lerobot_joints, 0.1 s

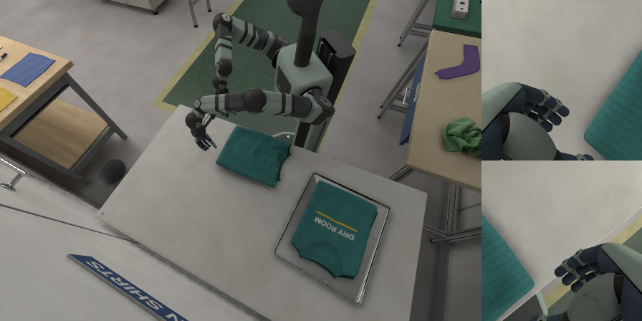R joints 124 18 69 109 69 -28 39, 397 -42 932, -48 39 -78, 61 -50 -62, 48, tips 13 9 104, 18 70 105, 3 70 105, -11 70 102. L joints 121 -4 35 60 53 -54 -74, 544 108 928, -40 47 -79, -51 60 62, 48, tips 13 -9 105, 18 -70 106, 3 -69 105, -10 -70 102. Torso joints 665. Base. Camera 523 715 1859, -8 -46 -89, -94 32 -8
{"right_j1.pos": 124.1, "right_j2.pos": 18.4, "right_j3.pos": 68.6, "right_j4.pos": 109.0, "right_j5.pos": 69.2, "right_j6.pos": -28.1, "right_j7.pos": 39.1, "right_grip.pos": 60, "right_thumb_x.pos": 12.7, "right_thumb_y.pos": 8.9, "right_thumb_z.pos": 104.4, "right_index_x.pos": 17.7, "right_index_y.pos": 69.7, "right_index_z.pos": 105.2, "right_middle_x.pos": 3.2, "right_middle_y.pos": 69.7, "right_middle_z.pos": 104.9, "right_ring_x.pos": -10.7, "right_ring_y.pos": 70.4, "right_ring_z.pos": 102.4, "left_j1.pos": 121.3, "left_j2.pos": -3.5, "left_j3.pos": 35.0, "left_j4.pos": 60.5, "left_j5.pos": 53.2, "left_j6.pos": -54.0, "left_j7.pos": -73.6, "left_grip.pos": 59, "left_thumb_x.pos": 12.5, "left_thumb_y.pos": -9.2, "left_thumb_z.pos": 104.6, "left_index_x.pos": 17.6, "left_index_y.pos": -69.6, "left_index_z.pos": 105.7, "left_middle_x.pos": 3.0, "left_middle_y.pos": -69.4, "left_middle_z.pos": 105.1, "left_ring_x.pos": -10.5, "left_ring_y.pos": -70.2, "left_ring_z.pos": 102.3, "t1.pos": 665.2, "forward.pos": 0.0, "left.pos": 0.0, "turn_left.pos": 0.0}

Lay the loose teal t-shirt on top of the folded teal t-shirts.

{"right_j1.pos": 123.6, "right_j2.pos": 17.6, "right_j3.pos": 68.4, "right_j4.pos": 109.3, "right_j5.pos": 69.0, "right_j6.pos": -27.0, "right_j7.pos": 40.0, "right_grip.pos": 60, "right_thumb_x.pos": 12.8, "right_thumb_y.pos": 8.7, "right_thumb_z.pos": 104.4, "right_index_x.pos": 17.7, "right_index_y.pos": 69.0, "right_index_z.pos": 105.2, "right_middle_x.pos": 3.2, "right_middle_y.pos": 69.0, "right_middle_z.pos": 104.9, "right_ring_x.pos": -10.7, "right_ring_y.pos": 70.6, "right_ring_z.pos": 102.4, "left_j1.pos": 121.0, "left_j2.pos": -2.2, "left_j3.pos": 36.0, "left_j4.pos": 62.1, "left_j5.pos": 52.7, "left_j6.pos": -51.9, "left_j7.pos": -73.1, "left_grip.pos": 60, "left_thumb_x.pos": 12.8, "left_thumb_y.pos": -8.8, "left_thumb_z.pos": 104.5, "left_index_x.pos": 17.5, "left_index_y.pos": -69.8, "left_index_z.pos": 105.7, "left_middle_x.pos": 3.0, "left_middle_y.pos": -69.6, "left_middle_z.pos": 105.1, "left_ring_x.pos": -10.5, "left_ring_y.pos": -69.5, "left_ring_z.pos": 102.3, "t1.pos": 665.2, "forward.pos": 0.0, "left.pos": 0.0, "turn_left.pos": 0.0}
